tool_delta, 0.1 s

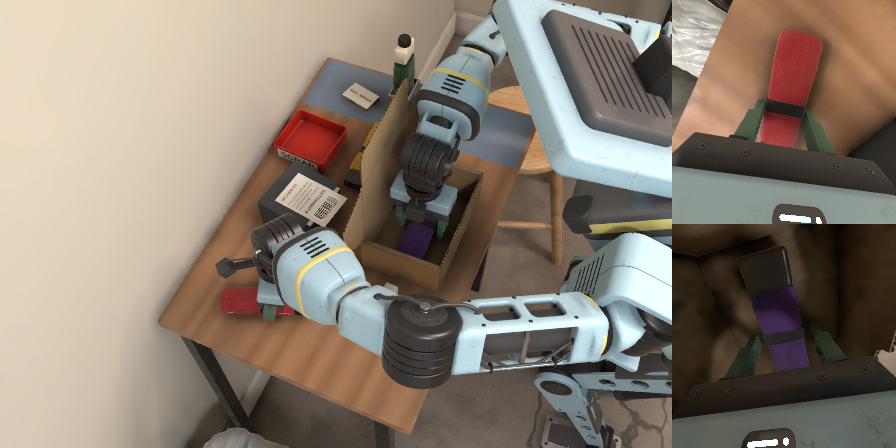R 83 1162 742, 0 100 0, 91 0 -42, 67. L -200 1164 595, -21 98 1, 7 1 100, 51. Base. Camera 1944, -6 84 54, 100 7 0

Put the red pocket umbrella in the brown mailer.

R503500491 L501500492500500500490 B500500500
